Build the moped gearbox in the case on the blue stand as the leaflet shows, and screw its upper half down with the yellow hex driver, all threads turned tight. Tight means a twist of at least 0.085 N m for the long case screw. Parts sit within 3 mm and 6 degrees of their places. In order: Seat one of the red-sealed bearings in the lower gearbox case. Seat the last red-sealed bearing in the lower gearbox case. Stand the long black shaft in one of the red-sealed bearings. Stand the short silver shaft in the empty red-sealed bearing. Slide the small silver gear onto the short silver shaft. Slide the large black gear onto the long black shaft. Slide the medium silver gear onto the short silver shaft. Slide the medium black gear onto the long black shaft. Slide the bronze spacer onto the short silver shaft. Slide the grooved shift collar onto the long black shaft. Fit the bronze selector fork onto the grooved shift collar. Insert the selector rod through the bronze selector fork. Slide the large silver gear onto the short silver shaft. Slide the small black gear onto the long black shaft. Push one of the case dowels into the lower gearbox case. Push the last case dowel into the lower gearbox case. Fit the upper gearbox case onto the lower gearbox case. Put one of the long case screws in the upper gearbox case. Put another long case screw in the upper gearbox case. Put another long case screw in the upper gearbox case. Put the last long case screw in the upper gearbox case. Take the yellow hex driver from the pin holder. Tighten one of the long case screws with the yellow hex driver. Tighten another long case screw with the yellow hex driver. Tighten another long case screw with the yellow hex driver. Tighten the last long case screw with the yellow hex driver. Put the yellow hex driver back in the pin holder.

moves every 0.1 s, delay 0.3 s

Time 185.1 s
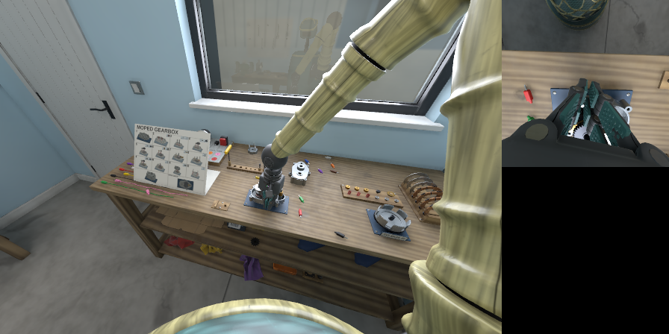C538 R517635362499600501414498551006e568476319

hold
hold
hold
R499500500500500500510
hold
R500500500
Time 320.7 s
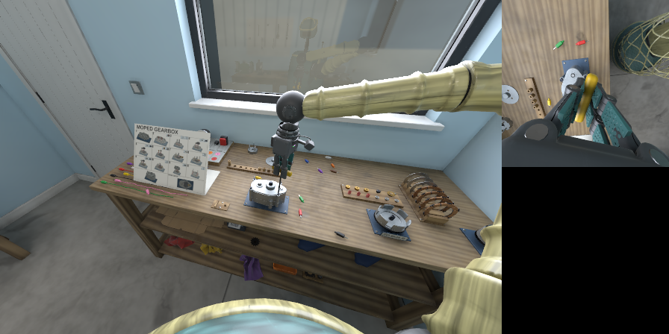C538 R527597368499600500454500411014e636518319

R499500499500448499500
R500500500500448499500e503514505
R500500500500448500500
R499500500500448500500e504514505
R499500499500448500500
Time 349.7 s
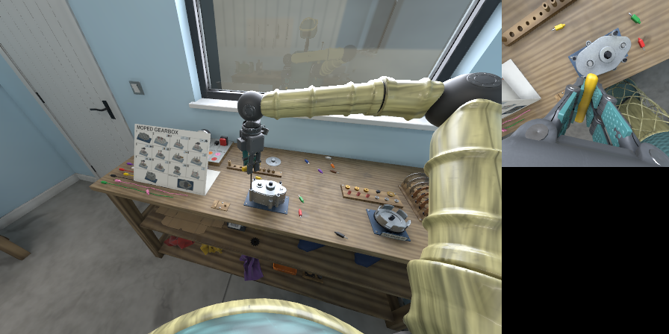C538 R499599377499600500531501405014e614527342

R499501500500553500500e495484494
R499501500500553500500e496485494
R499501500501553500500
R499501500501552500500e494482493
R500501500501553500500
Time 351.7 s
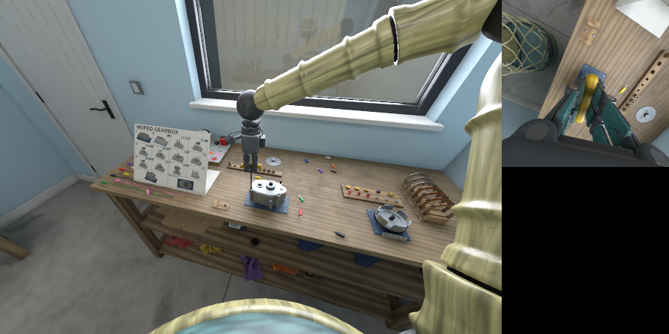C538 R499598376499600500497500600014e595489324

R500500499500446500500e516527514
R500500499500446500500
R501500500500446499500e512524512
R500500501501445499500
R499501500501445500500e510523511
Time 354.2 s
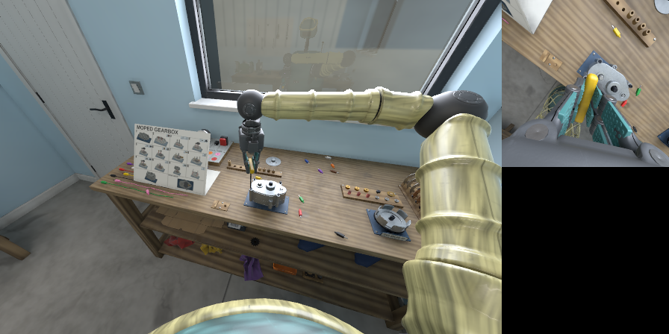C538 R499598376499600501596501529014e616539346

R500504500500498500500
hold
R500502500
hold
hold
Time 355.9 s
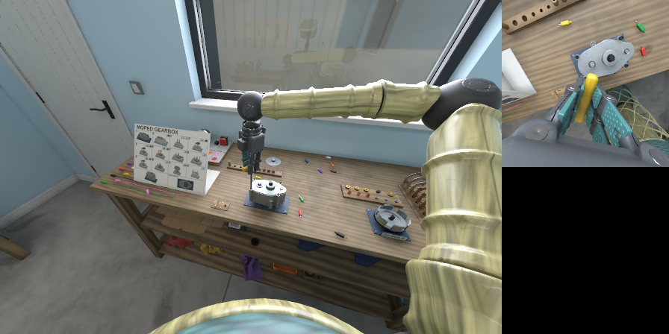C538 R500599377499600500536500407014e614529342

R499501500500552500500
R499501500500551500500e496485494
R499501500501552500500
R500502500501552500500e497484493
R500502500501552500500
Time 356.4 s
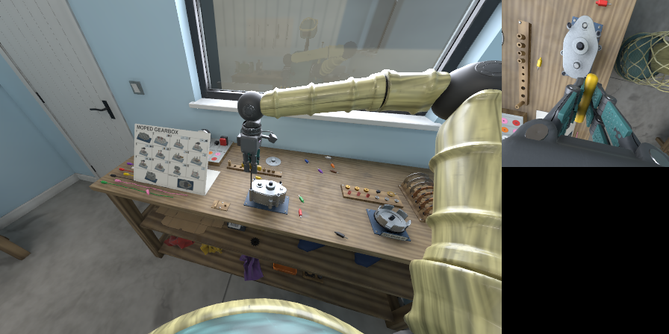C538 R499599377499600500450499413014e612520339

R500502501500553500500e493483493
R499502501500551500500
R499502501500544500500e492484494
R499502500501538499500e493487495
R500502500501535499500
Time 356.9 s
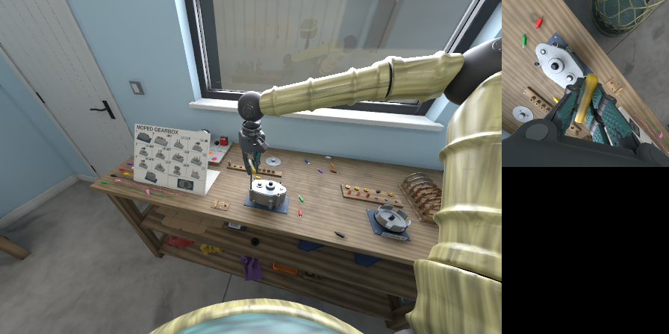C538 R499599377499600499400499494014e608511335

R500502500501535500500e493485493
R500502500501535500500
R500500500500492500500e501503501
hold
hold
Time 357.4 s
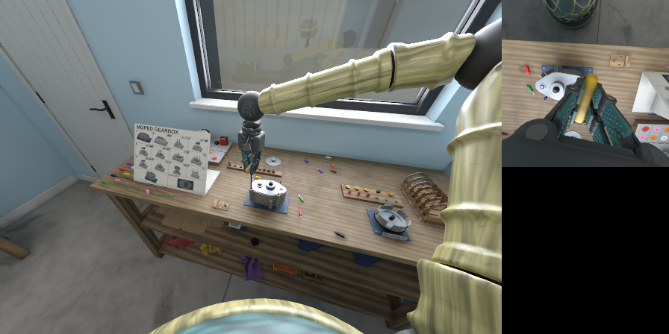C538 R499599376499600500420499560014e605503332

hold
hold
R499500500501507500500
R499501501501514500500
R499501500501516500500e495493497
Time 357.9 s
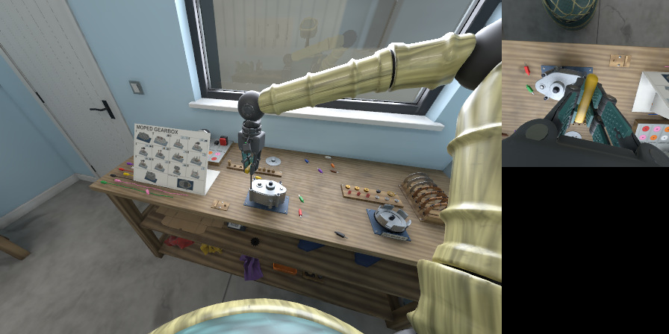C538 R499599376499600500413499550014e606505333

R499501500501515499500
R499501501501509500500
R500501501501504500500
hold
hold
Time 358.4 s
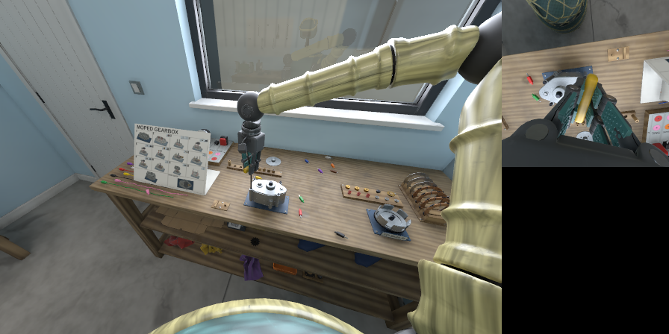C538 R499599376499600500427499568014e604502331

R499496500501496500500
R499490500501489500500e505503500
R500483501501472500500e510509502
R502481501500456500500e514514503
R506484501500449500500e516518504
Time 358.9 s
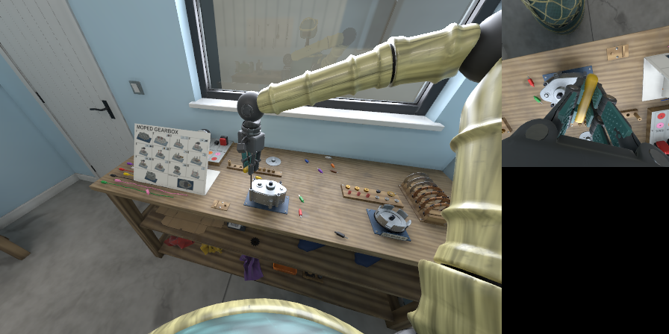C538 R499597376499600501422499563014e604502331

R509488502500448500500e517520504
R511490503500449499500e517520504
R513492503500450499500e517519503
R515493504500450500500e517519501
R517494505500450500500e518519500
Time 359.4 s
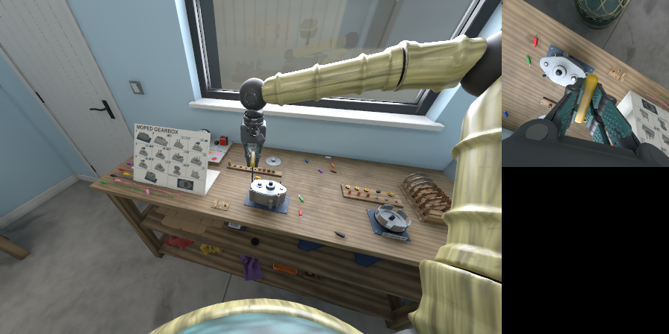C538 R502590377498600501401498486014e613512333

R518495505500451499500e517519500
R518497505501451499500e516519500
R518499505500451499500e516519499
R519500505500452500500e516518498
R519501505500452500500e516518497
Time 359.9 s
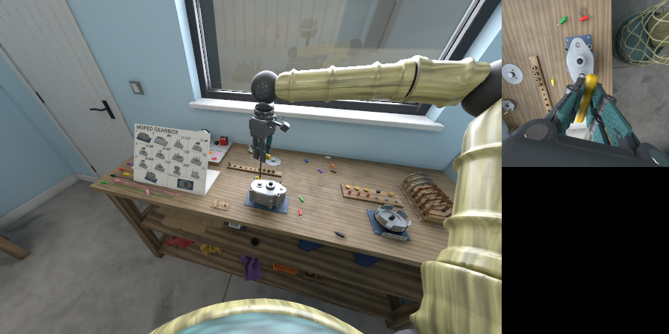C538 R511586380499600500453499412014e623522333

R519502505501452499500e515517497
R518504505501452499500e513517497
R516505505500453500500e512516497
R515507504500452499500e511516498
R514508504500450499500e511516498
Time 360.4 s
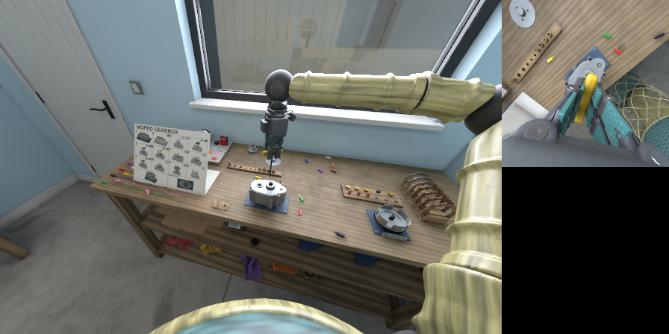C538 R522587382499600500541501409014e631532331

R512509503500450500500e510518499
R510510503500450500500e509516499
R508510502501450499500e507513499
R505511501501451499500e505513500
R502511500500451500500e504513501
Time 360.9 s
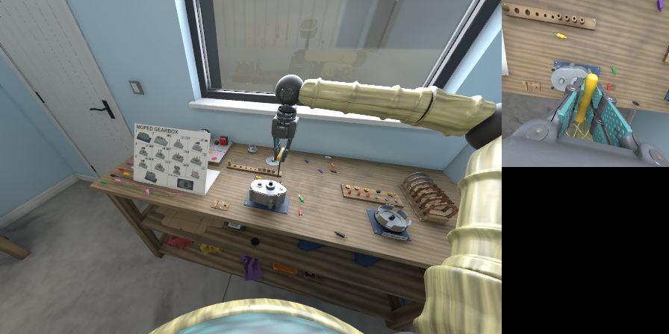C538 R530592385499600500597501478014e637541330

R501507500500463500500e502509501
R500504500500478500500
R499502500500490500500
R499502500
R499503500
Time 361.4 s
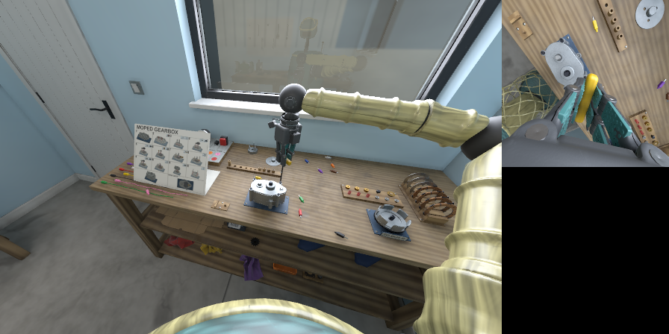C538 R532597385500600501584500554014e639546330

R500504499
R500504500
R500505500
hold
hold
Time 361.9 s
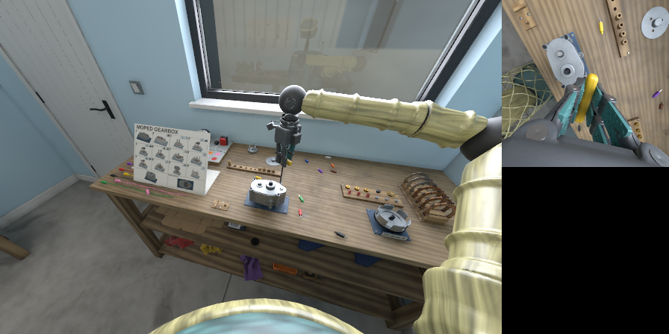C538 R532597385499600501581500559014e639547330

R500502500
R500499500
R500499499
hold
R499502499
R499505500
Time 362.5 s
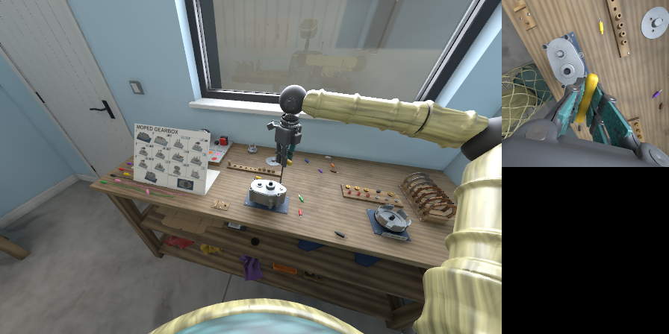C538 R532597385499600501581500559014e639546330

R500504500
hold
R500504500
hold
R500504500500503500500
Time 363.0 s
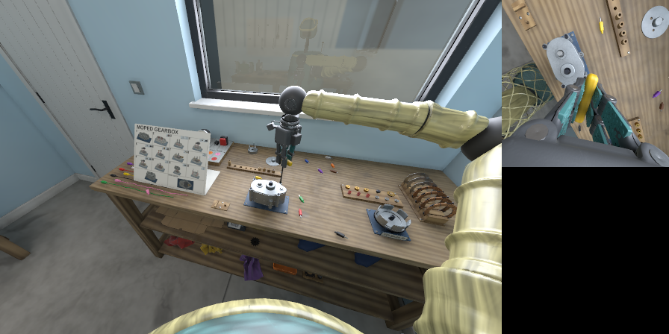C538 R532598385499600501581500559014e639546330

R500503500499521500500e499501501
R500502501499542500500
R500502501499551500500e499494499
R500502500500552500500
R500502500500552500500e500494498
R500502500500553500500
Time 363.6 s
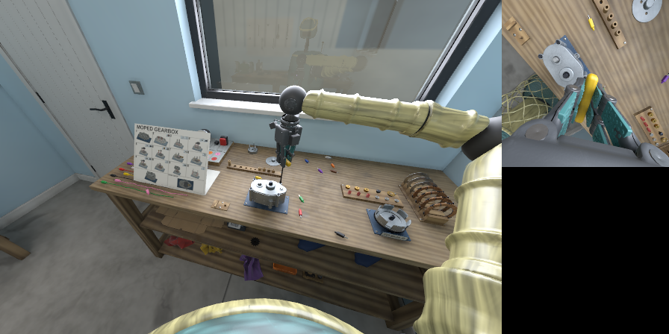C538 R532598385499600500599501512014e639545330

R499502500500554500500e500493498
R499502500500553500500
R499502500500553500500e501494497
R500503500501553501500
R500503500501553501500e500494497
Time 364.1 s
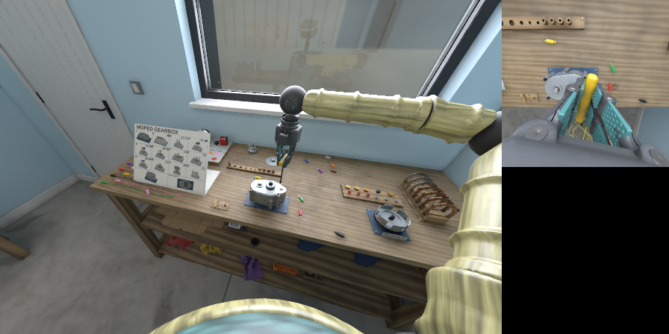C538 R532598385500600500565500424014e638541329

R499503500500552501500
R499503500500553500500e499493498
R499503500500553500500
R499503500501553501500e500492496
R499503500501553501500
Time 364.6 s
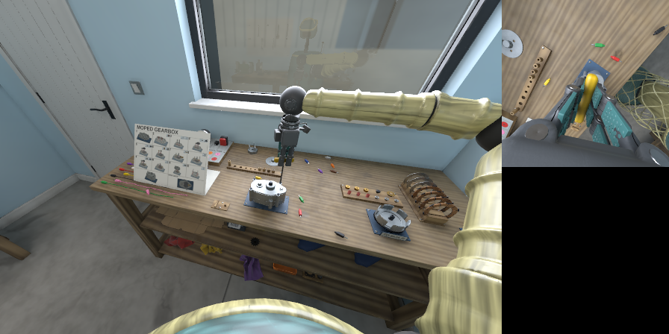C538 R532598385500600500473500404014e638536328

R499503501501553501500e499492497
R499503501500553501500
R499503501501553501500e499492496
R499503501501553500500
R500503501501553500500e497490497
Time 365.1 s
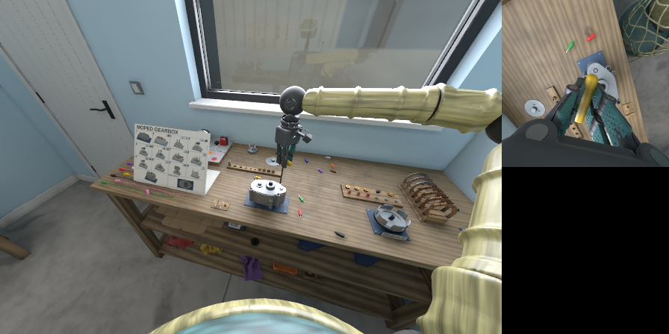C538 R532598385500600500408499460014e637531326

R500503501501553500500
R500503501501553500500e498489496
R500503501501553500500
R500503501501553500500e495488496
R499503501501553499500
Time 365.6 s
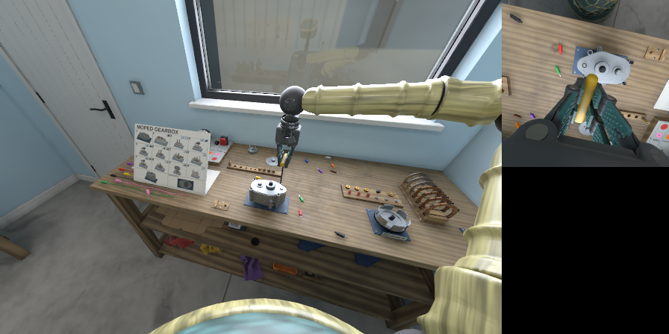C538 R532598385499600500416499554014e635524324

R499503501500552499500e493486497
R499500501500537500500
R499497500501516500500
R499496500501488500500e501502501
R499498499501464500500e505511504
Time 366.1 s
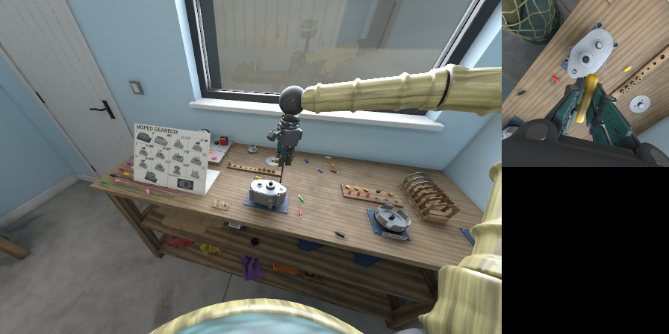C538 R532598385499600500496500600014e632517322

R500500500500452500500e506515505
R501500500500449499500
R500499500500449499500e505514504
R499499499500448500500
R500501500500449500500e504513504
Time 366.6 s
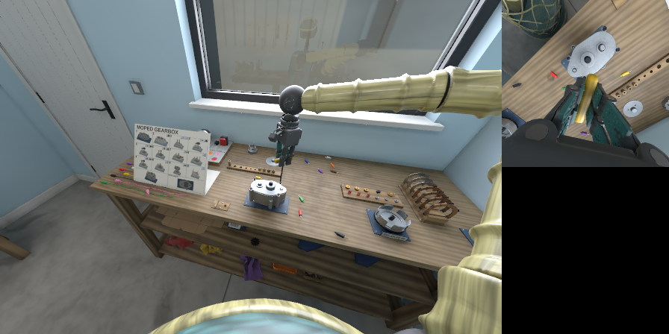C538 R532597385499600501442499581014e634522323

R500500500500449499500e504513504
R500500500500449499500
R500500500500448500500e504512503
R499499500501448500500
R500500499501448500500e503511503
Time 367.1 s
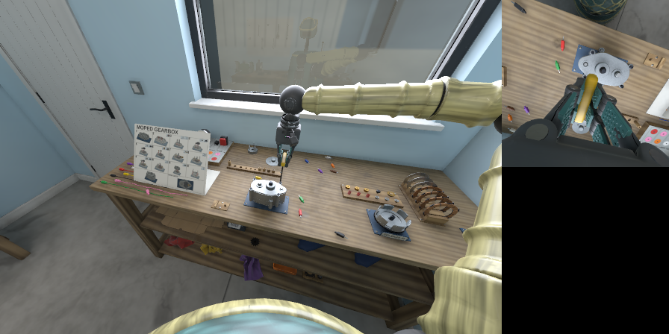C538 R532597385499600500400499497014e636529325

R500500499500448499500
R499500500500448499500e502511504
R499500501500448500500
R500500500500448500500e502511503
R500500500500448500500
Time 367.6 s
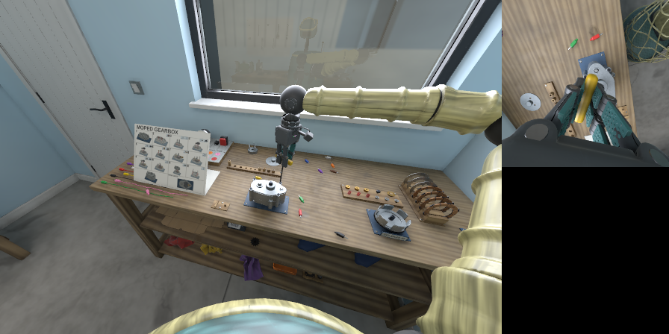C538 R532597385499600501439500421014e638535327

R499500500501449499500e501510503
R499500500501448499500
R499500499500448500500e501510503
R499499500500448500500
R499500500500448500500e500508503
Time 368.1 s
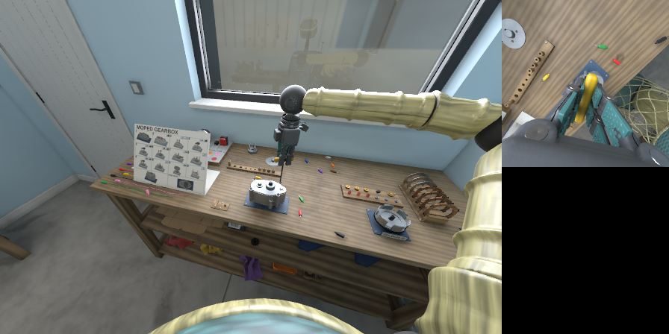C538 R532597385499600501541501409014e638539328

R499499500500449499500
R499500499500448499500e499509504
R499500499500448500500
R500500499500448500500e501509502
R500500500500454500500
